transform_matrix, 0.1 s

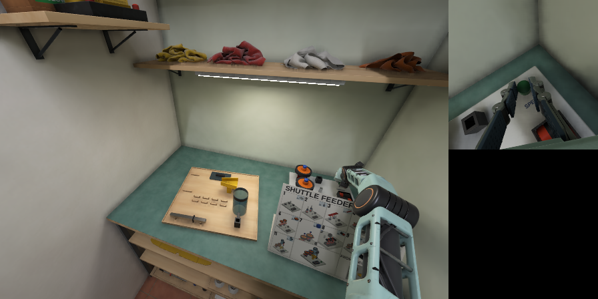R 871 -247 71, 65 -24 -72, -35 -94 0, 26. Base. Camera 3 165 756, 78 28 -56, 33 -94 0
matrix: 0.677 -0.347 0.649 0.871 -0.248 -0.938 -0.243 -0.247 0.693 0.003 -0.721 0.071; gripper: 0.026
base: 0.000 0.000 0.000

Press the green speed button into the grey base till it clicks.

matrix: 0.677 -0.347 0.650 0.869 -0.247 -0.938 -0.243 -0.246 0.693 0.004 -0.721 0.061; gripper: 0.000
